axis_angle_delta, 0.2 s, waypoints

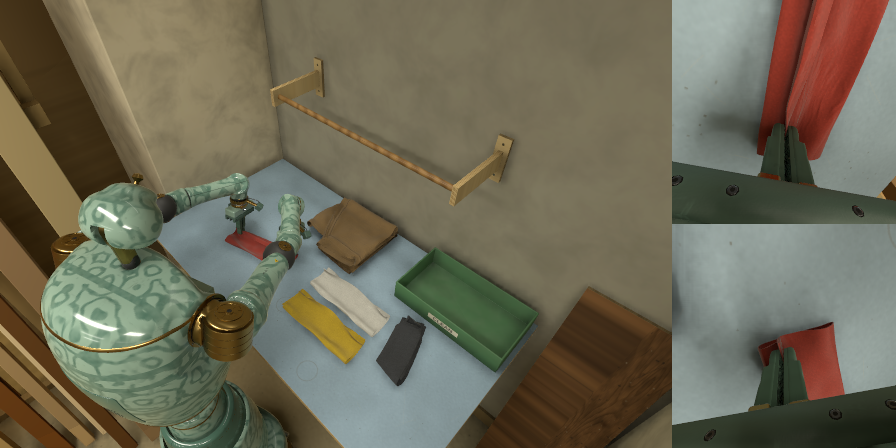R 561 -47 28, -21 0 -98, -97 8 21, 3. L 579 196 29, -21 1 -98, -97 7 22, 3. Base. Camera -230 -671 1158, 62 34 -70, 45 -89 -2

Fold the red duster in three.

right position: -0.1 -0.1 0.0; rotation: -0.36 -0.93 -0.06 0.1; gripper: 0.4
left position: 0.0 0.0 0.0; gripper: 0.0
base: 0.0 0.0 0.0
